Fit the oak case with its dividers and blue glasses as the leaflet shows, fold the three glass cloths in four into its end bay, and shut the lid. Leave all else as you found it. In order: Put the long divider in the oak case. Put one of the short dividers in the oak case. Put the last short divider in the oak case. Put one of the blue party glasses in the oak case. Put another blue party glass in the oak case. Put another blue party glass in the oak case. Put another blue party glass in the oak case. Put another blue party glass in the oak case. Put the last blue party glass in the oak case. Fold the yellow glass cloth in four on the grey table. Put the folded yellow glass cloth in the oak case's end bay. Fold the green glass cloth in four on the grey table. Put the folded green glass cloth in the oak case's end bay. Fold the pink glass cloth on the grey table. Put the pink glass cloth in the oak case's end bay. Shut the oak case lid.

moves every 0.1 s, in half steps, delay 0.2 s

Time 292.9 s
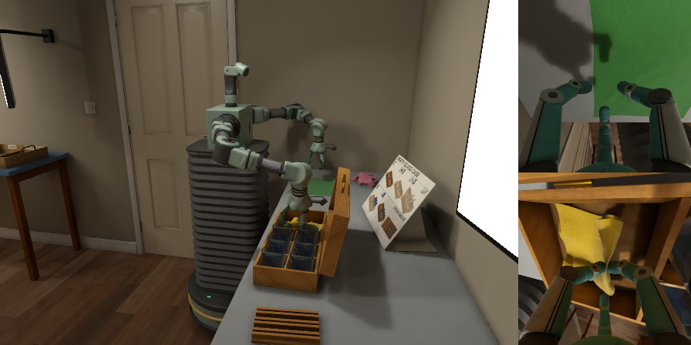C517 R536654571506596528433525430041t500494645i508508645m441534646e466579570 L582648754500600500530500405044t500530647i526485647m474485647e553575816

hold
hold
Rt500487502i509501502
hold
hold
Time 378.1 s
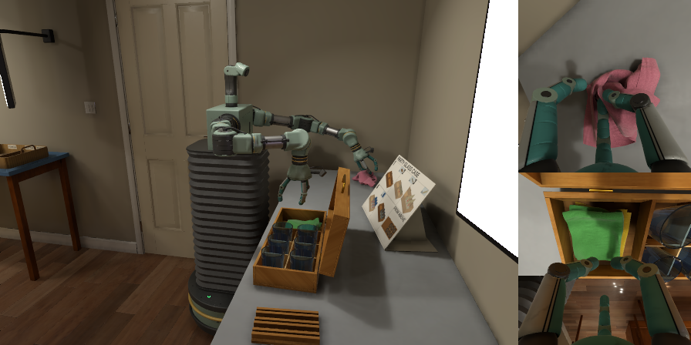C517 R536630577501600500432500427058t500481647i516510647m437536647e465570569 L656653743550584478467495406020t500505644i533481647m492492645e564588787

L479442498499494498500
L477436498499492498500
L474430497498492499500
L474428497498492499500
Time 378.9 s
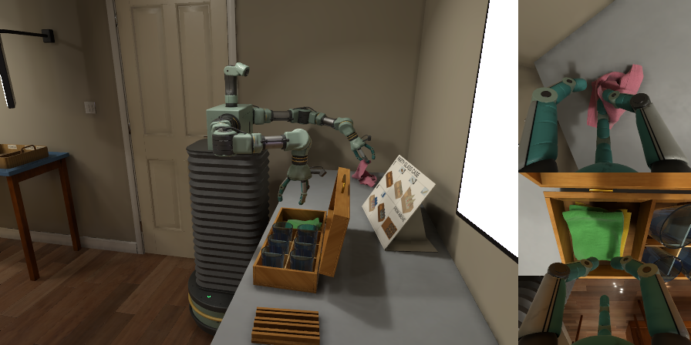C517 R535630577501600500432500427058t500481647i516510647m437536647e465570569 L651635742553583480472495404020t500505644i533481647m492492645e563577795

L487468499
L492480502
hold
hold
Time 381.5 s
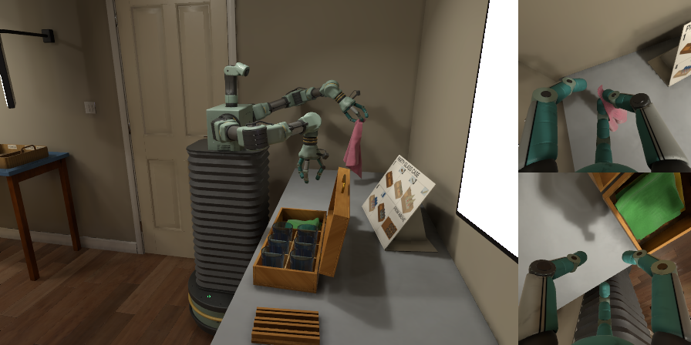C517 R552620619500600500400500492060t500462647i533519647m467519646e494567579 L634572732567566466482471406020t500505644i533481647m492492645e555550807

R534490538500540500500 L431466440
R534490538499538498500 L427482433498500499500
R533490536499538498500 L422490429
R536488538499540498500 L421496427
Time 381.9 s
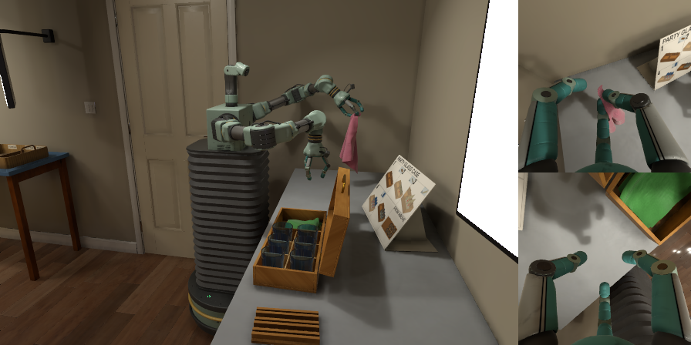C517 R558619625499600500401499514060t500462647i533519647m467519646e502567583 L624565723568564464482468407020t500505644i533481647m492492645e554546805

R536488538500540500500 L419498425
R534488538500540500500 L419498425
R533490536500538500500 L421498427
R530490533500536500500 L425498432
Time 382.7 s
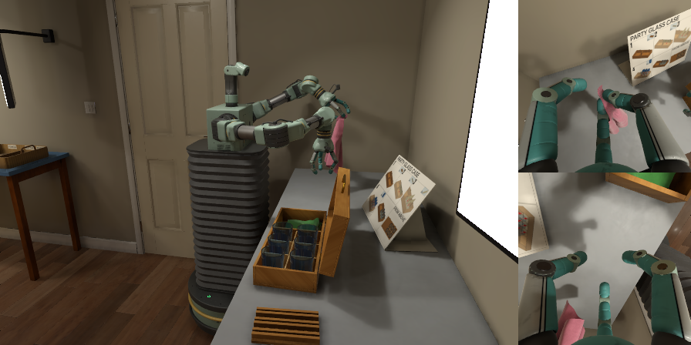C517 R568617635499600500413499549060t500462647i533519647m467519646e513568591 L602565702568564464482468407020t500505644i533481647m492492645e556538793

hold
hold
R499498502500500500500
hold
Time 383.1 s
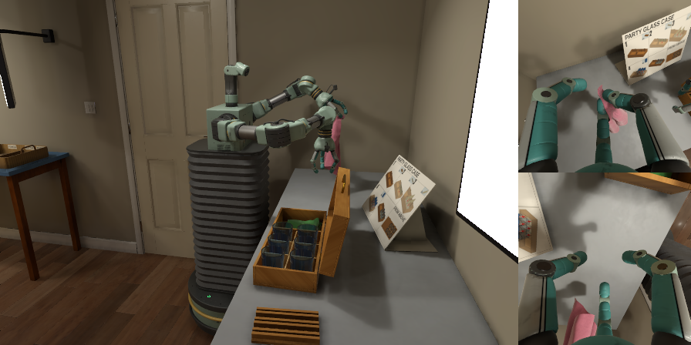C517 R569616636500600500416500554060t500462647i533519647m467519646e515568593 L599565699568564464482468407020t500505644i533481647m492492645e557536790

hold
hold
hold
L498498501
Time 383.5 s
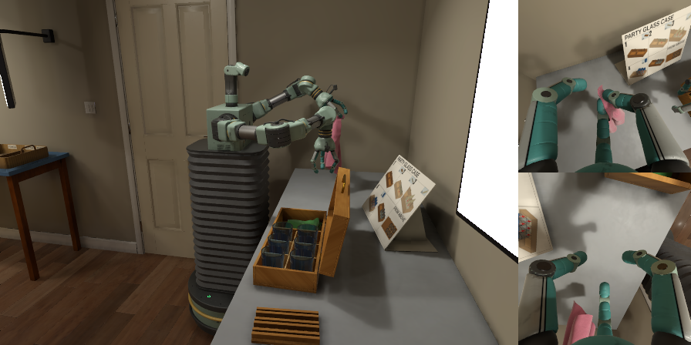C517 R569617636500600500416500554060t500462647i533519647m467519646e515568593 L599565699568564464482467407020t500505644i533481647m492492645e557536790

hold
hold
hold
hold
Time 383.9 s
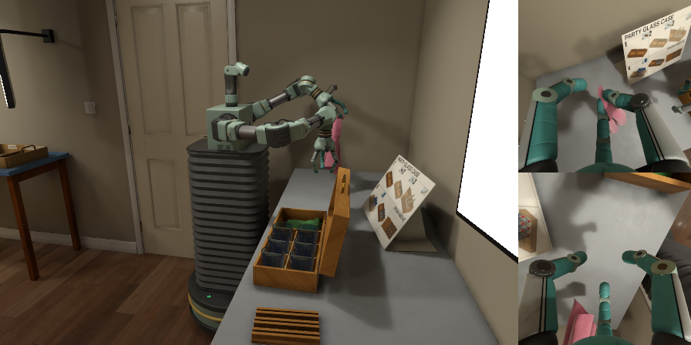C517 R569617636500600500416500554060t500462647i533519647m467519646e515568593 L599566699568564464482467407020t500505644i533481647m492492645e557536789

hold
hold
hold
hold
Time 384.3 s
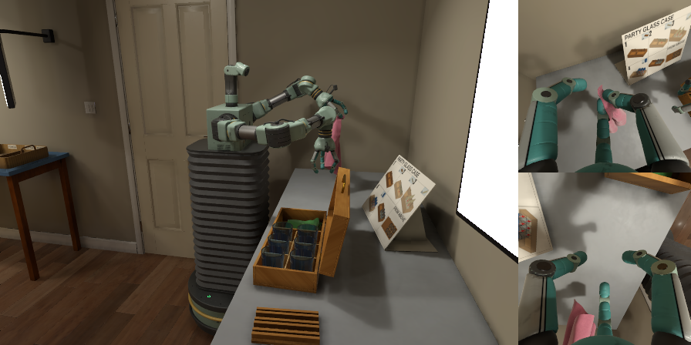C517 R569617636500600500416500554060t500462647i533519647m467519646e515568593 L599566699568564464482467407020t500505644i533481647m492492645e557537789

hold
R498498501
hold
hold
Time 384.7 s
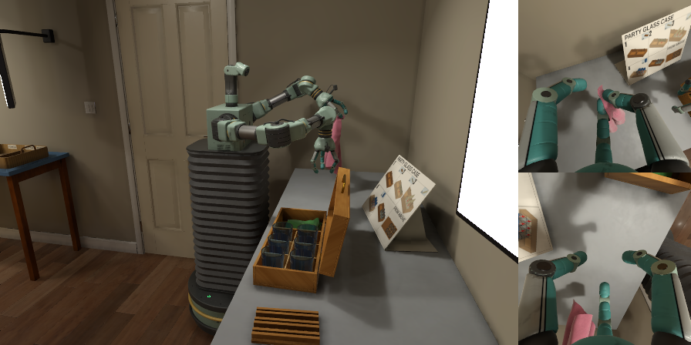C517 R569617636500600500416500554060t500462647i533519647m467519646e515568593 L599566699568564464482467407020t500505644i533481647m492492645e557537789

hold
hold
hold
hold
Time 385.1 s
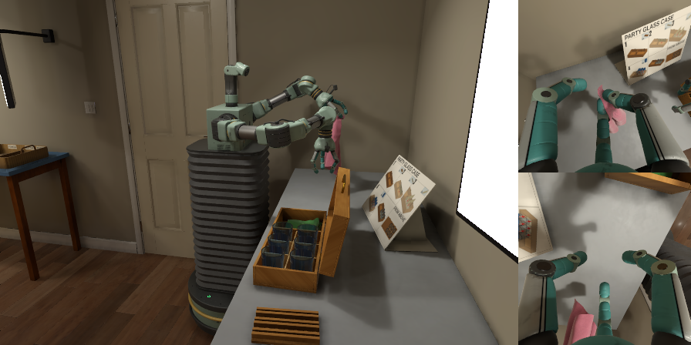C517 R569617636500600500416500554060t500462647i533519647m467519646e515568593 L599566699568564464482467407020t500505644i533481647m492492645e557537789

hold
hold
hold
hold
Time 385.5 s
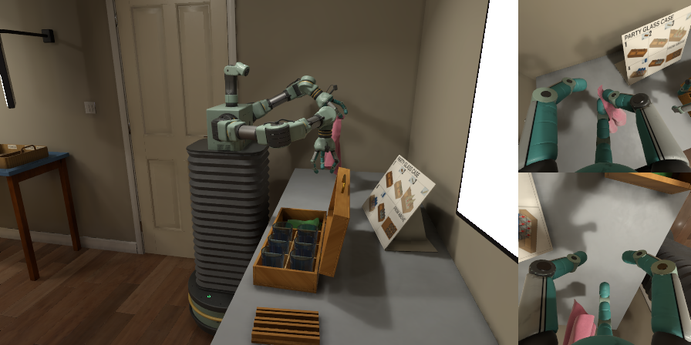C517 R569617636500600500416500554060t500462647i533519647m467519646e515568593 L599566699568564464482467407020t500505644i533481647m492492645e557536789

hold
hold
hold
hold
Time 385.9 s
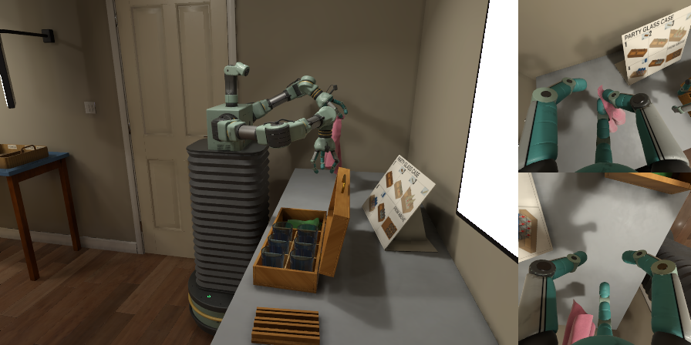C517 R569617636500600500416500554060t500462647i533519647m467519646e515568593 L599566699568564464482467407020t500505644i533481647m492492645e557537789

hold
hold
hold
hold
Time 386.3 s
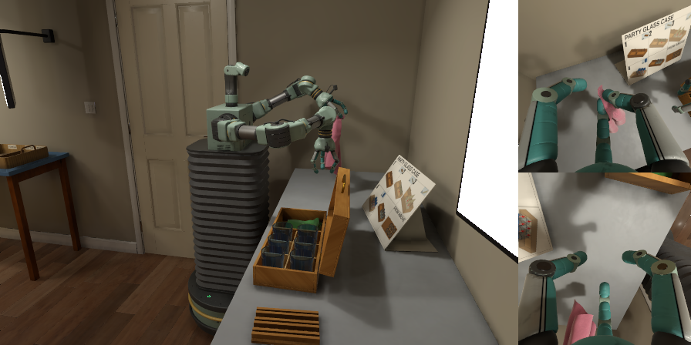C517 R569617636500600500416500554060t500462647i533519647m467519646e515568593 L599566699568564464482467407020t500505644i533481647m492492645e557537789

hold
hold
hold
hold
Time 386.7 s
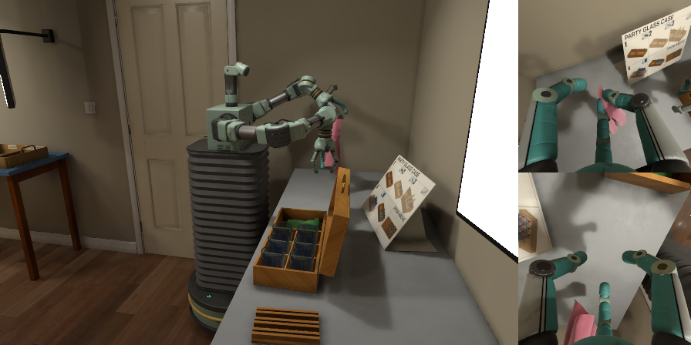C517 R569617636500600500416500554060t500462647i533519647m467519646e515568593 L599566699568564464482467407020t500505644i533481647m492492645e557537789

hold
hold
hold
hold
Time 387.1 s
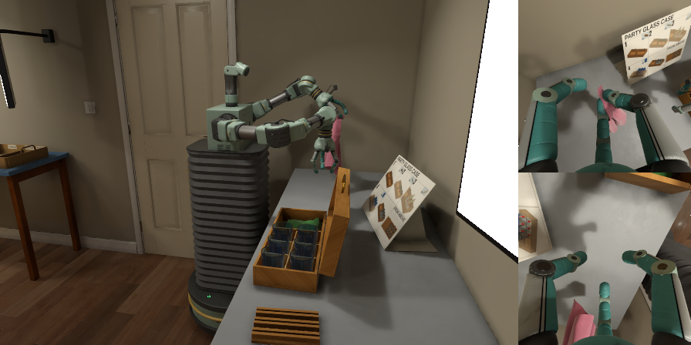C517 R569617636500600500416500554060t500462647i533519647m467519646e515568593 L599566699568564464482467407020t500505644i533481647m492492645e557537789

hold
hold
hold
hold
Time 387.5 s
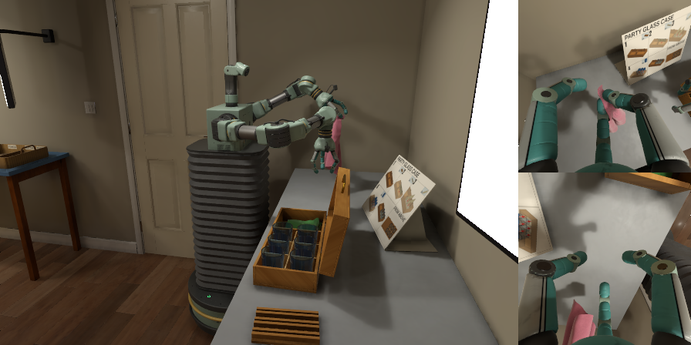C517 R569617636500600500416500554060t500462647i533519647m467519646e515568593 L599566699568564464482467407020t500505644i533481647m492492645e557537789

hold
hold
hold
hold
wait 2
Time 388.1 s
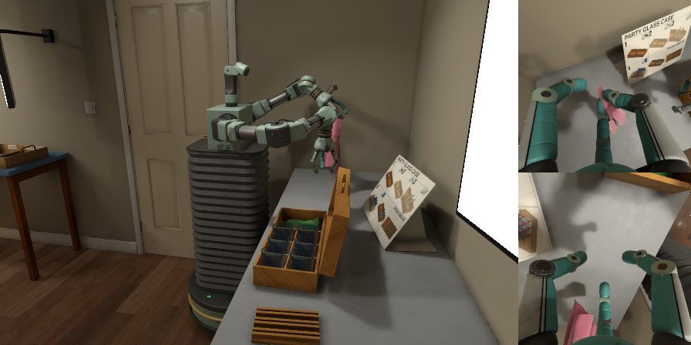C517 R569617636500600500416500554060t500462647i533519647m467519646e515568593 L599566699568564464482467407020t500505644i533481647m492492645e557537789

hold
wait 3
R497498503502500499500 L496496501500502500500
R495498505505502496500 L496494501500504500500
R495500512512502490500 L496490501500510500500
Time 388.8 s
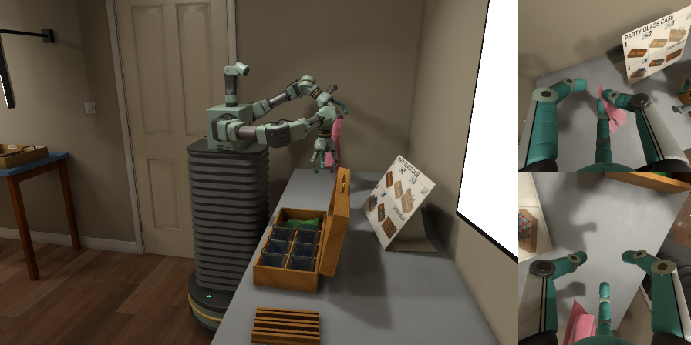C517 R569617636500600500416500554060t500462647i533519647m467519646e515568593 L599566699568564464482467407020t500505644i533481647m492492645e557537789

R496502516517504487500 L496488501500516500500
R496506522522504481500 L496484499500522500500
R495508526526504480500 L494482500500528500500
R496510528529506477500 L494480500498530501500
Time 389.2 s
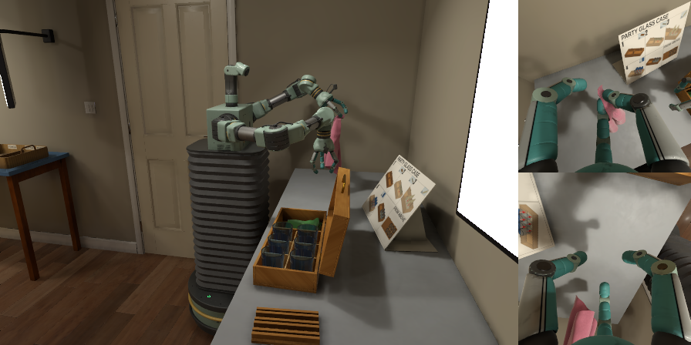C517 R569617638506600508417501555060t500462647i533519647m467519646e512572590 L599564698565564460475468409020t500505644i533481647m492492645e556538791

R496508528529506477500 L494482500498532501500
R496508530531506477500 L494480500498532501500
R496508530529506477500 L496480499500534500500
R496510530531506477500 L496478499500534500500
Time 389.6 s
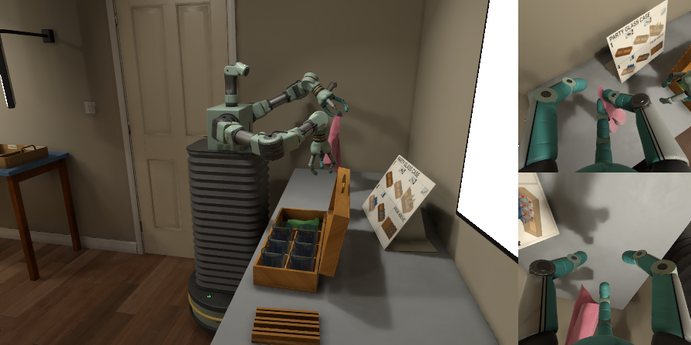C517 R569619643518596522419502558060t500462647i533519647m467519646e506581586 L598562698557564449460467414020t500505644i533481647m492492645e556541795

R496510528529506477500 L496480499500534500500
R496510528531506477500 L493478498500532500500
R496508528528506475500 L493480498500532500500
R496510530530506475500 L493480498500532500500
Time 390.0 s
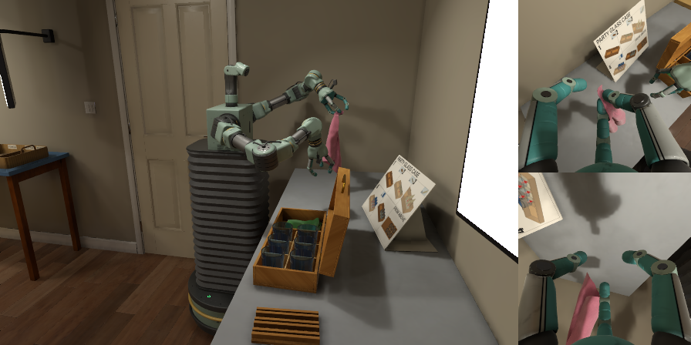C517 R570621648531588536421503561060t500462647i533519647m467519646e500590584 L597559697547564440445467423020t500505644i533481647m492492645e556543798

R496510530528506475500 L496480499500532500500
R494510531531504477500 L496480499498534501500
R494510531531504477500 L496478499498534499500
R496510530531506477500 L495480497498534501500
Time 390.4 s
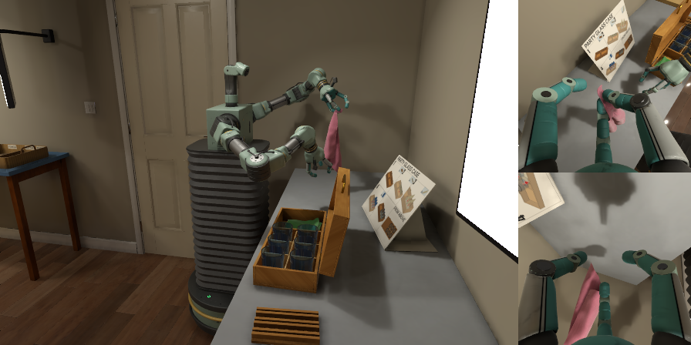C517 R570622652542578546423503564060t500462647i533519647m467519646e495597582 L596556696537565433434468432020t500505644i533481647m493492645e557544798

R496510530529506477500 L495480497500532500500
R496510530529506477500 L493480498500532500500
R496510530529506477500 L493480498500532500500
R497512532530506475500 L493478498500532500500
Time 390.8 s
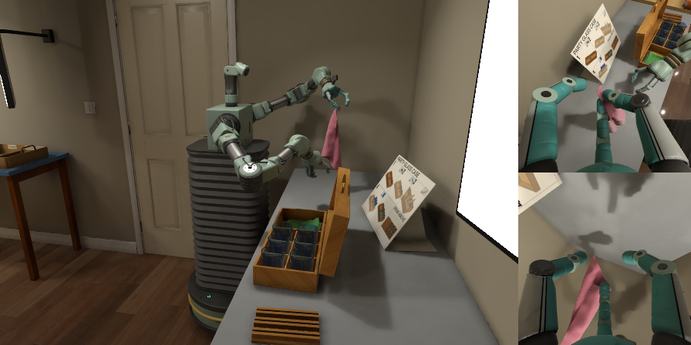C517 R570624657552564557425502566060t500462647i533519647m467519646e487607582 L596554695525564427423467445020t500505644i533481647m493492645e558546798

R497510532530506475500 L495480497500532500500
R496510528527506478500 L495482497500530500500t500493496
R496508524524504481500 L495484497500526500500
R495506520518504484500 L496488499500518500500
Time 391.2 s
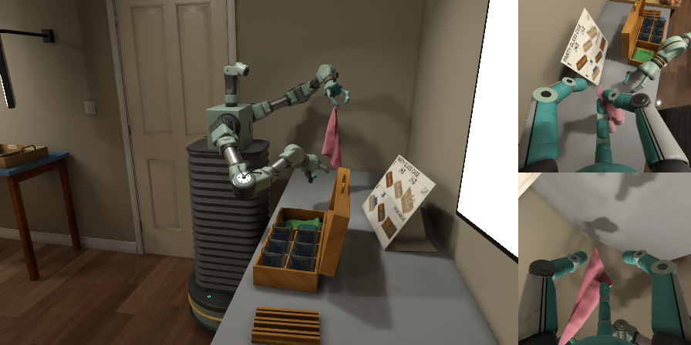C517 R570625662561547564427501569060t500462647i533519647m467519646e480617584 L595551695512564424415467459020t500505644i533481647m493492645e559546795

R496504516513502488500 L496490501500512500500
hold
hold
R499498502502500499500
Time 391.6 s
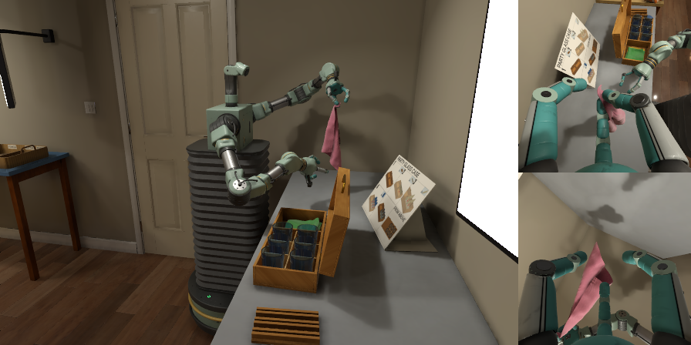C517 R570626665566535567429500570060t500462647i533519647m467519646e475625588 L594549694503564424411467468020t500505644i533481647m493492645e560545792

R499498502
hold
hold
hold
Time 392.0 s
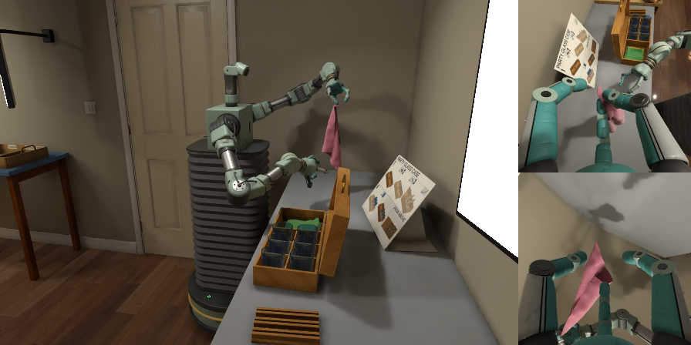C517 R570627665566534567429500570060t500462647i533519647m467519646e474625588 L594549694503564424411467469020t500505644i533481647m493492645e560545791

hold
hold
hold
hold
hold
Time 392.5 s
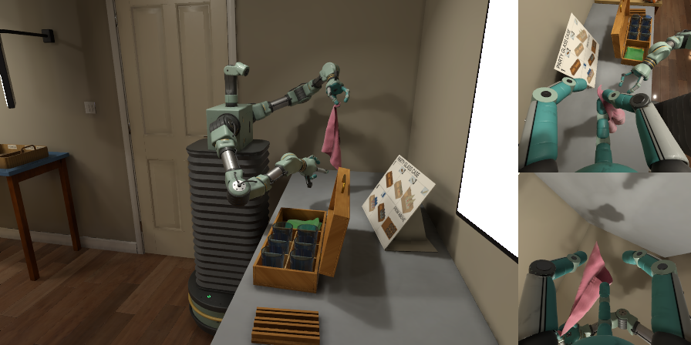C517 R570627665566534567429500570060t500462647i533519647m467519646e474626588 L594549694503564424411467469020t500505644i533481647m493492645e560545791

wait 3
R498490501 L498492501
R498478501e506480498 L498480501e502486493
R498460501e506462498 L496462501e502468493
R499444502e506446498 L496442501e502450493
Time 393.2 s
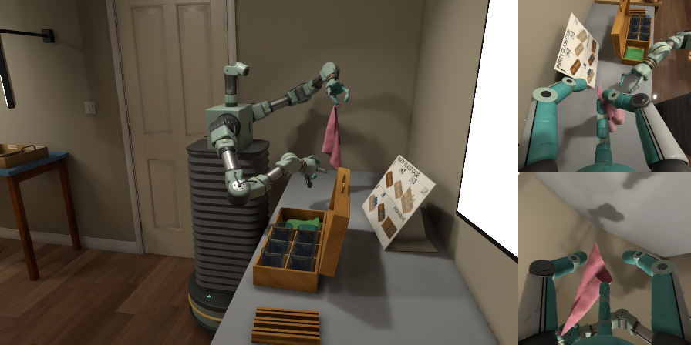C517 R570626665566534567429500570060t500462647i533519647m467519646e475625588 L594549694503564424411467469020t500505644i533481647m493492645e560545791

R497430503e508438500 L497426503e500436492
R497430503e506440500 L497428503e500436492
R498434501e506442500 L497434503e500440494
R498444501e503446503 L497444503e503448495
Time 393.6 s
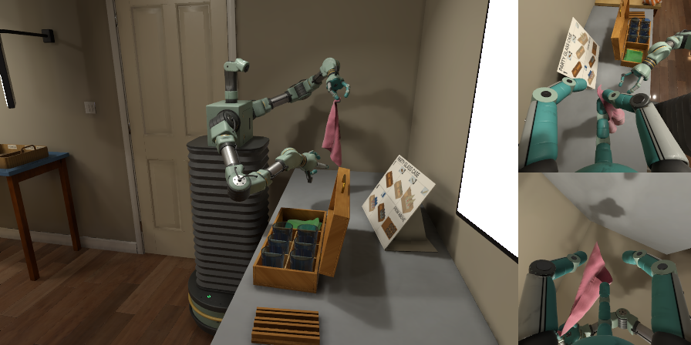C517 R570619665566534567429500570060t500462647i533519647m467519646e475619588 L594542694503564423411467469020t500505644i533481647m493492645e559539791

R498444501e503444503 L498444501e503446497
R499442502e503442503 L498442501e503444497
R499438502e503440503 L499438502e501440498
R497438503e504440501 L497438503e501440498
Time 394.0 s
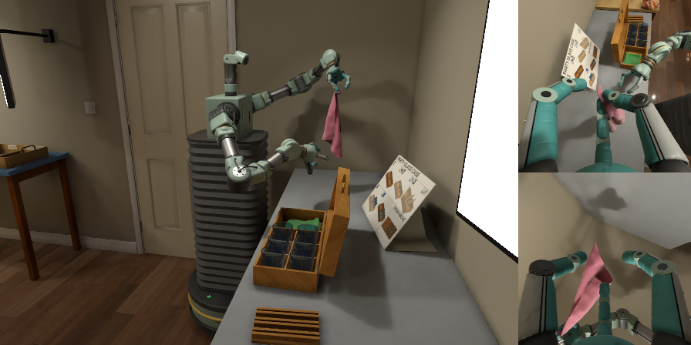C517 R570608665566534567429500570060t500462647i533519647m467519646e475607587 L594531694503564424411467469020t500505644i533481647m493492645e559527791

R496442501e502444501 L497442503e501446498
R496452501e501448502 L496452501e504454499
R498466501e499460504 L496468501e504468499
hold
